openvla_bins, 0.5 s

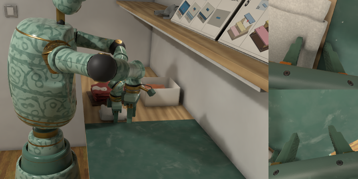R -13 119 1269, -5 94 35, -22 33 -92, 60. L -100 146 1537, -8 83 55, 14 56 -82, 43. Base. Camera 693, 5 -94 -35

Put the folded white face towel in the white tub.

128 128 128 128 128 128 138 128 128 129 135 128 129 85 128 128 128
